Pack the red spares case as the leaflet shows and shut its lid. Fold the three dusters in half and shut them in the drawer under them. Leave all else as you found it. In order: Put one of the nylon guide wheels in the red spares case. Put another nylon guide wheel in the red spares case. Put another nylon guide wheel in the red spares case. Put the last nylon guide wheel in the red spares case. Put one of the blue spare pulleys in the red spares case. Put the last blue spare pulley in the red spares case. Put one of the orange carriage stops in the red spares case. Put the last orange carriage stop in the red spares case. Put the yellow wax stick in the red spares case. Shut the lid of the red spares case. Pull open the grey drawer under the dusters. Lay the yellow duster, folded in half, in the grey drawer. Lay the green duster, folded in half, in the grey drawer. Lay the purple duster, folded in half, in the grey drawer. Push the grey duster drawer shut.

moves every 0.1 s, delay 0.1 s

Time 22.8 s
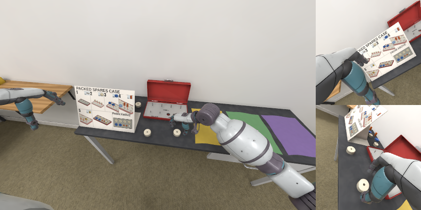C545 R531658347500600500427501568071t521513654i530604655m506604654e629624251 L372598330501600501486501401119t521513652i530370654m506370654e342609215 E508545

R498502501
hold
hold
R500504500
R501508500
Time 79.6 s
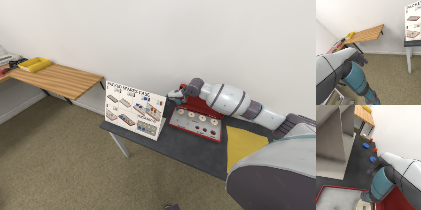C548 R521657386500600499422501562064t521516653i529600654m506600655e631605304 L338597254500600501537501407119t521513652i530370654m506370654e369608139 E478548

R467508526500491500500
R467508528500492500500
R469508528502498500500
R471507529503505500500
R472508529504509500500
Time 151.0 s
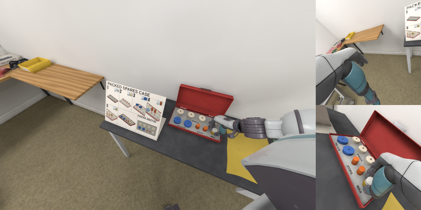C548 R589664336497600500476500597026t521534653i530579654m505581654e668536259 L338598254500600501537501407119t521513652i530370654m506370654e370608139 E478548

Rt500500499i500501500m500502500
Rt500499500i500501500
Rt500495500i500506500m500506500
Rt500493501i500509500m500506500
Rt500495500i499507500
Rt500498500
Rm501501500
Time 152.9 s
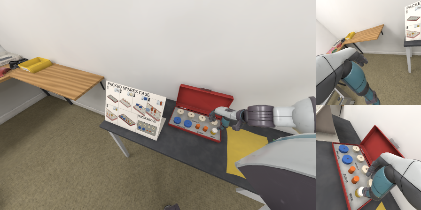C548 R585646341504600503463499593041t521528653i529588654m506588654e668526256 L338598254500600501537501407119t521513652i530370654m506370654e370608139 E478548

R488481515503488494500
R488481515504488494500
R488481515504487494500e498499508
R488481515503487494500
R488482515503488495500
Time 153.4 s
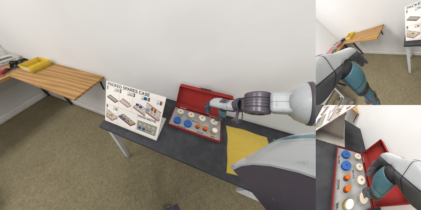C548 R579635349514598511442499581041t521528653i529588654m506589654e666524262 L338598254500600501537501407119t521513652i530370654m506370654e369608139 E478548

R490484513503489495500
R491486511502490496500
R493489508502493497500
R495493506502495498500
R498496503
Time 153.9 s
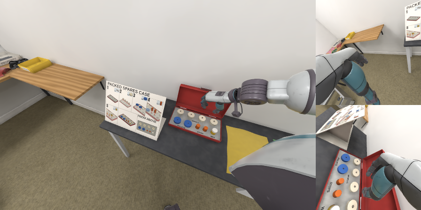C548 R575629355518597518429500571041t521528653i529588654m506589654e665523266 L338598254500600501537501407119t521513652i530370654m506370654e370608139 E478548

hold
hold
hold
R499500501
R498500502 B500500499
R497500502500499500500 B499500498
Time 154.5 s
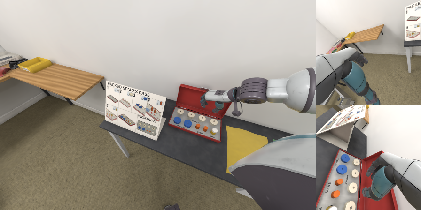C548 R575628355518597518429500570041t521528653i529588654m506589654e665523266 L338598254500600501537501407119t521513652i530370654m506370654e370608139 E478548

R496500502 B499499496
R494500503500499500500 B498499495
R493501505 B498499494
R491501506500499500500 B497499493
R488500506500498500500 B497499491
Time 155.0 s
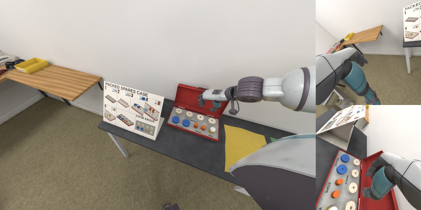C548 R571628358518597519428500569041t521528653i529588654m506589654e665526270 L338598254500600501537501407119t521513652i530370654m506370654e369608139 E478548

R487500507500498500500 B497499490
R486500507500498500500 B496498489
R484500508500497500500 B496498489
R483500509500497500500 B495498487
R481500510500497500500 B495498486
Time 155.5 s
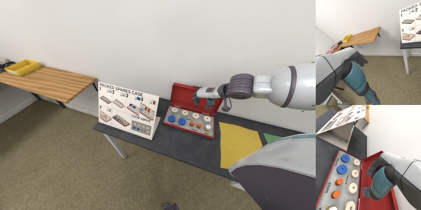C548 R563628362517597519425500566041t521528653i529588654m506589654e663533277 L338597254500600501537501407119t521513652i530370654m506370654e369608139 E478548

R479500510500497500500 B495498485
R478500510500497500500 B494498484
R477500511500497500500 B494498483
R476500510501496500500 B494497482
R475500511501496500500 B493497482
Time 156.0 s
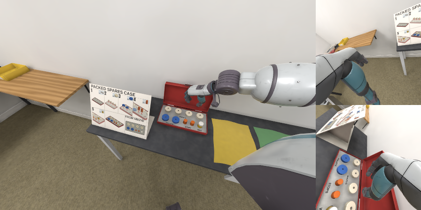C548 R551628367516597520421500561041t521528653i529588654m506589654e660544288 L338598254500600501537501407119t521513652i530370654m506370654e370608139 E478548

R473500511500496500500 B493497481
R472500510500496500500 B493497480
R470499511500496500500 B493497479
R469500512500496500500 B492497478
R468501510500495500500 B492497478
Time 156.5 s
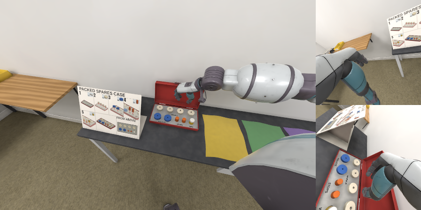C548 R535628373515597521416501555041t521528653i529588654m506589654e652558301 L338598254500600501537501407119t521513652i530370654m506370654e369608139 E478548

R468500510501495500500e480521525 B492497477
R466499510501495500500 B492497477
R465500509500496501500 B491497476
R465501508500496501500 B491496476
R465500508501495500500 B491496476
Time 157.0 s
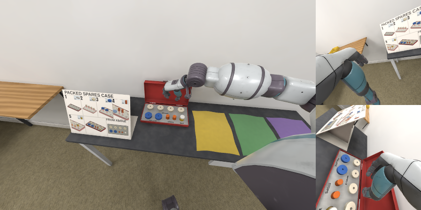C548 R517628378512597522412500547041t521528653i529588654m506589654e640570314 L338598254500600501537501407119t521513652i530370654m506370654e370608139 E478548

R464500508500495500500 B491497476
R463500507500495500500 B491497475
R462499507501495500500 B491496474
R463500506501495500500 B491496474
R463501505500495500500 B491497475
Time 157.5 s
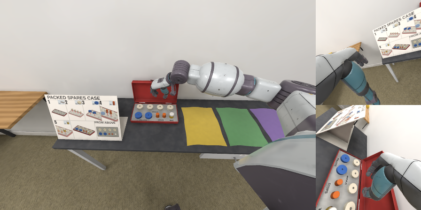C548 R497628382511597524408501539041t521528653i529588654m506589654e624580326 L338598254500600501537501407119t521513652i530370654m506370654e370608139 E478548

R463500504500495500500e469509520 B491497475
R462500503500495500500 B491496475
R462499503501495501500 B491496475
R464501502500495501500 B491497476
R464500502500495500500 B492497476
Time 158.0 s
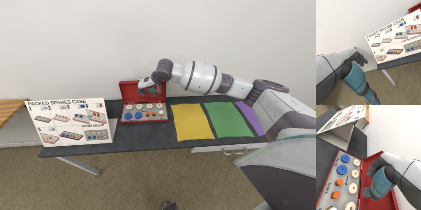C548 R477628384508597524405500530041t521528653i529588654m506589654e607585336 L338598254500600501537501407119t521513652i530370654m506370654e369608139 E478548

R464499501500495500500 B492496476
R464500500501495500500 B491496476
R466501499501495500500 B491497476
R466499498500495501500 B492497477
R467499499500496501500e472501510 B492497478
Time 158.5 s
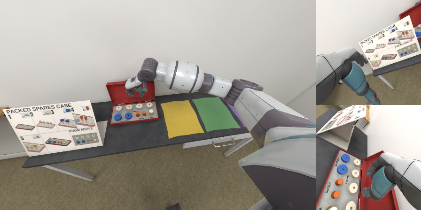C548 R457628384506597525402501521041t521528653i529588654m506589654e590589343 L338597254500600501537501407119t521513652i530370654m506370654e369608139 E478548

R467501498500496500500 B492497479
R469500498500496500500 B493497479
R470499497500496501500 B493497479
R471500497501496501500 B493497480
R473501496501496500500 B493497482
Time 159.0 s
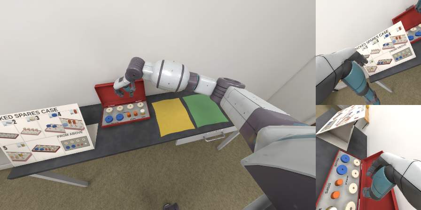C548 R441628383504597525401500513041t521528653i529588654m506589654e575590346 L338598254500600501537501407119t521513652i530370654m506370654e369608139 E478548

R474499496500496500500 B494498483
R475500496500497500500 B494498483
R476500496500497500500 B494498484
R478500496500497500500 B495498485
R480499497500497501500e483497503 B495498486
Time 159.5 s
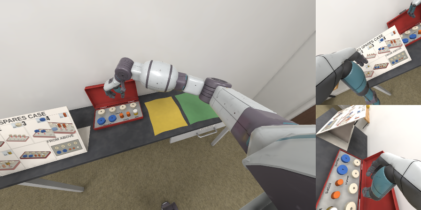C548 R428628381503597525400501507041t521528653i529588654m506589654e563591348 L338598254500600501537501407119t521513652i530370654m506370654e369608139 E478548

R481500496500497501500 B495498487
R483500497 B496498488
R485500496500498500500 B497498489
R486500497501498500500 B497498490
R488501498500498500500 B497499492
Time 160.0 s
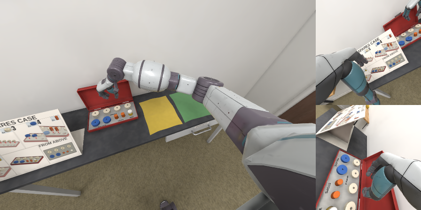C548 R418628379501597526400500503041t521528653i529588654m506589654e555590349 L338598254500600501537501407119t521513652i530370654m506370654e369608139 E478548

R490500497500498500500 B497499493
R491499497 B497499494
R493500498 B498499495
R495500499 B499500496
R497500500500499500500
